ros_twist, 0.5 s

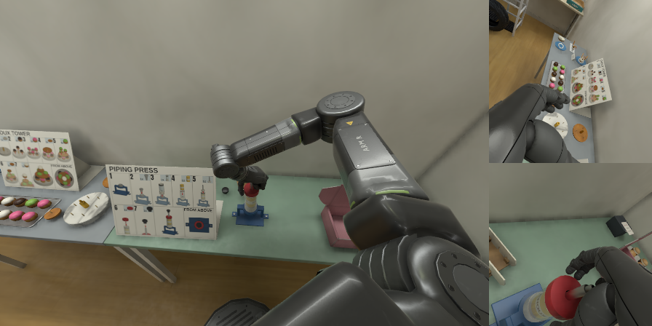R 404 -249 197, 0 0 -100, 7 -100 0, 68, tips 15 5 124, 24 88 126, 6 88 125, -10 41 66, -21 39 59. L 495 302 542, 83 -37 -43, -29 -93 23, 96, tips 15 12 123, 21 -106 124, 4 -106 125, -13 -107 122, -28 -104 102. Base. Head -28 42. Camera 66 -38 684, 66 -35 -67, -47 -88 0

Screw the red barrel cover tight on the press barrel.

right_twist: {linear: {x: -0.001, y: 0.000, z: -0.001}, angular: {x: 0.00, y: 0.01, z: 1.94}}
right_gripper: {position: 0.067}
right_thumb: {thumb_x: 0.000, thumb_y: 0.000, thumb_z: 0.000}
right_index: {index_x: 0.000, index_y: 0.000, index_z: 0.000}
right_middle: {middle_x: 0.000, middle_y: 0.000, middle_z: 0.000}
right_ring: {ring_x: 0.000, ring_y: 0.000, ring_z: 0.000}
right_little: {little_x: 0.000, little_y: 0.000, little_z: 0.000}
left_twist: {linear: {x: -0.001, y: 0.000, z: 0.000}, angular: {x: 0.00, y: 0.00, z: 0.00}}
left_gripper: {position: 0.096}
left_thumb: {thumb_x: 0.000, thumb_y: 0.000, thumb_z: 0.000}
left_index: {index_x: 0.000, index_y: 0.000, index_z: 0.000}
left_middle: {middle_x: 0.000, middle_y: 0.000, middle_z: 0.000}
left_ring: {ring_x: 0.000, ring_y: 0.000, ring_z: 0.000}
left_little: {little_x: 0.000, little_y: 0.000, little_z: 0.000}
cmd_vel: {linear: {x: 0.000, y: 0.000}, angular: {z: 0.000}}
head: {pan: 0.00, tilt: 0.00}
